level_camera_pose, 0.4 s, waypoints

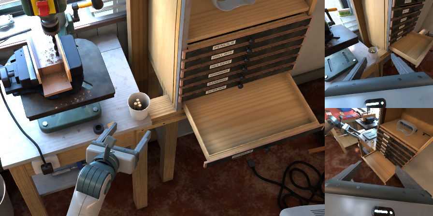R 515 1120 761, -68 64 36, 46 -1 89, 128. L -58 1351 759, 31 48 82, 95 -9 -30, 92. Camera 1519, 2 85 53, 100 -2 0
R629780440432564536546499589128 L486838440531548582595491470092

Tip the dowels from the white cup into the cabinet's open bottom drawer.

L488864457508521597600500492092
